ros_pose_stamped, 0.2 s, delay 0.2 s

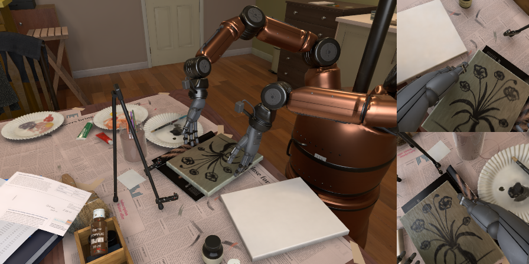R 616 -90 844, -6 84 -53, 39 -47 -79, 26, tips 58 74 73, 27 113 88, 4 113 100, -17 106 96. L 584 24 836, 36 -73 -58, -12 -65 75, 26, tips 57 -74 72, 28 -113 88, 4 -112 100, -18 -107 95. Camera 977 580 1315, -39 -76 -52, -88 47 -1
right_pose: {position: {x: 0.6155, y: -0.0903, z: 0.8436}, orientation: {x: -0.855, y: -0.189, z: -0.073, w: 0.478}}
right_gripper: {position: 0.0264}
right_thumb: {thumb_x: 0.0577, thumb_y: 0.0740, thumb_z: 0.0725}
right_index: {index_x: 0.0273, index_y: 0.1134, index_z: 0.0881}
right_middle: {middle_x: 0.0045, middle_y: 0.1125, middle_z: 0.0998}
right_ring: {ring_x: -0.0171, ring_y: 0.1060, ring_z: 0.0956}
left_pose: {position: {x: 0.5843, y: 0.0243, z: 0.8363}, orientation: {x: 0.888, y: 0.022, z: 0.193, w: 0.416}}
left_gripper: {position: 0.0263}
left_thumb: {thumb_x: 0.0574, thumb_y: -0.0740, thumb_z: 0.0725}
left_index: {index_x: 0.0277, index_y: -0.1134, index_z: 0.0881}
left_middle: {middle_x: 0.0039, middle_y: -0.1124, middle_z: 0.1002}
left_ring: {ring_x: -0.0175, ring_y: -0.1065, ring_z: 0.0951}

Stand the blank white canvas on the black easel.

right_pose: {position: {x: 0.6031, y: -0.0489, z: 0.8763}, orientation: {x: -0.861, y: -0.151, z: -0.095, w: 0.477}}
right_gripper: {position: 0.0300}
right_thumb: {thumb_x: 0.0578, thumb_y: 0.0741, thumb_z: 0.0726}
right_index: {index_x: 0.0275, index_y: 0.1135, index_z: 0.0879}
right_middle: {middle_x: 0.0045, middle_y: 0.1204, middle_z: 0.0936}
right_ring: {ring_x: -0.0181, ring_y: 0.1139, ring_z: 0.0893}
left_pose: {position: {x: 0.5813, y: 0.0857, z: 0.8696}, orientation: {x: 0.884, y: -0.012, z: 0.167, w: 0.436}}
left_gripper: {position: 0.0304}
left_thumb: {thumb_x: 0.0576, thumb_y: -0.0738, thumb_z: 0.0725}
left_index: {index_x: 0.0278, index_y: -0.1136, index_z: 0.0879}
left_middle: {middle_x: 0.0051, middle_y: -0.1212, middle_z: 0.0940}
left_ring: {ring_x: -0.0185, ring_y: -0.1143, ring_z: 0.0897}
